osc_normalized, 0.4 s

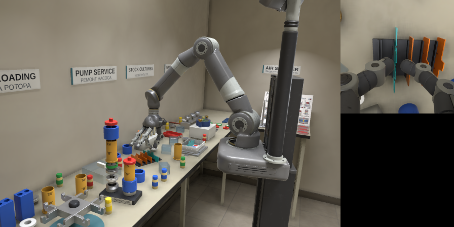R 533 -138 94, -3 13 -99, 59 80 9, 9, tips 0 -17 175, 30 124 157, 0 15 178, -30 124 157. Base. Camera 139 1222 595, 21 -95 -22, -97 -22 3

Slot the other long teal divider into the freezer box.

[0.002, 0.003, -0.196, 0.000, 0.000, 0.000, 0.89, 0.000, 0.000, 0.000, 0.000, 0.000, 0.000, 0.000, 0.000, 0.000, 0.000, 0.000, 0.000, 0.000, 0.000, 0.000]
